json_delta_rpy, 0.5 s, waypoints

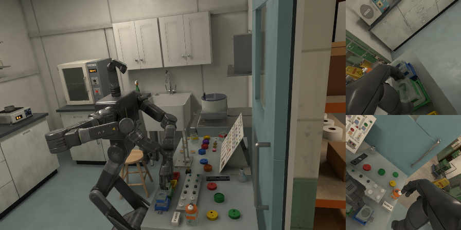R 350 -421 302, 0 1 -100, 100 2 0, 68, tips 15 5 124, 24 88 125, 6 88 125, -10 40 66, -22 39 59. L 338 -284 79, 0 -1 -100, -2 100 -1, 49, tips 15 -13 124, 23 -77 125, 6 -77 126, -10 -43 56, -22 -41 51. Base. Camera 720 -1376 867, -25 92 -32, 97 23 -10

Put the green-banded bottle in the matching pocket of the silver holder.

{"right": {"position": {"x": 0.4, "y": -0.3, "z": -0.3}, "rotation": {"roll": 0.0, "pitch": -0.1, "yaw": 0.0}, "thumb": {"thumb_x": 0.2, "thumb_y": -0.3, "thumb_z": 0.0}, "index": {"index_x": 0.0, "index_y": 0.2, "index_z": 0.0}, "middle": {"middle_x": 0.0, "middle_y": -0.4, "middle_z": 0.0}, "ring": {"ring_x": -0.1, "ring_y": -0.1, "ring_z": -0.4}, "little": {"little_x": 0.3, "little_y": 0.0, "little_z": 0.1}}, "left": {"position": {"x": 0.4, "y": -0.2, "z": -14.4}, "grip": 0.36, "thumb": {"thumb_x": 1.0, "thumb_y": -14.0, "thumb_z": -1.3}, "index": {"index_x": 0.1, "index_y": 6.9, "index_z": -0.9}, "middle": {"middle_x": -0.2, "middle_y": 7.0, "middle_z": -1.5}, "ring": {"ring_x": -0.2, "ring_y": 0.5, "ring_z": -0.6}, "little": {"little_x": 0.5, "little_y": 0.4, "little_z": 0.4}}, "base": {"forward": 0.2, "left": 0.2, "turn_left": 0.0}}
